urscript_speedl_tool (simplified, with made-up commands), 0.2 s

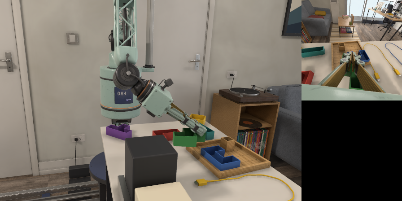R 194 326 799, 82 57 2, 2 1 -100, 1. Camera 455, 1 26 96, 100 -3 0

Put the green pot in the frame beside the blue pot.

speedl(in_tool([0.109, -0.016, 0.162, 0.37, 0.00, -0.26]), a=5)
rq_move(255)
